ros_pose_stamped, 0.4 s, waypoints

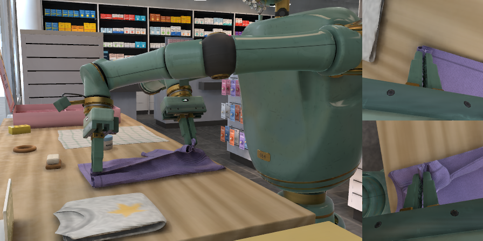R 392 5 74, 2 56 -83, 100 -1 1, 4. L 639 44 44, 12 36 -93, 4 -93 -36, 4. Base. Camera 781 823 267, -40 -90 -15, -92 40 1
right_pose: {position: {x: 0.3923, y: 0.0054, z: 0.0744}, orientation: {x: -0.680, y: -0.673, z: -0.211, w: 0.201}}
right_gripper: {position: 0.0045}
left_pose: {position: {x: 0.6386, y: 0.0439, z: 0.0444}, orientation: {x: -0.981, y: -0.007, z: -0.060, w: 0.182}}
left_gripper: {position: 0.0037}
base: {forward: 0.0000, left: 0.0000, turn_left: 0.000}

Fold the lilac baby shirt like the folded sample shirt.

right_pose: {position: {x: 0.3921, y: -0.0186, z: 0.0498}, orientation: {x: -0.673, y: -0.664, z: -0.234, w: 0.228}}
right_gripper: {position: 0.0000}
left_pose: {position: {x: 0.6387, y: 0.0371, z: 0.0346}, orientation: {x: -0.972, y: -0.006, z: -0.069, w: 0.226}}
left_gripper: {position: 0.0000}
base: {forward: 0.0000, left: -0.0001, turn_left: 0.000}
